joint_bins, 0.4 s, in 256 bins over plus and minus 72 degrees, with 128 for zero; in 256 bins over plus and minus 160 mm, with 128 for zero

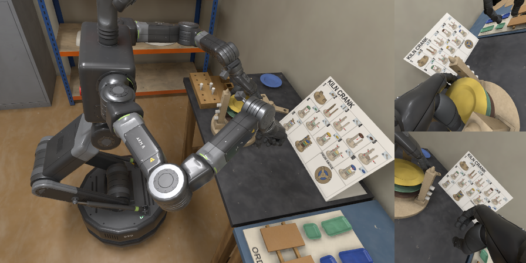R joints 89 74 -66 105 83 -72 16, 499 -363 1001, 0 0 -100, 97 26 0, 20, tips 15 29 124, 24 64 126, 6 64 126, -10 41 66, -22 39 59. L joints 89 8 -76 88 57 -75 46, 529 -108 952, 0 -2 -100, -85 53 -2, 96, tips 16 21 118, 21 -114 120, 4 -112 122, -13 -107 121, -28 -105 102. Torso joints 233. Base. Camera 65 -867 1669, 24 64 -73, 96 -24 11

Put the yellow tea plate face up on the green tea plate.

128 128 128 128 128 128 128 54 128 128 128 128 128 128 128 128 128 128 128 128 128 128 128 128 128 128 128 128 128 128 255 129 135 125 129 118 124 128 123 126 128 125 127 128 127 127 128 128 128 128
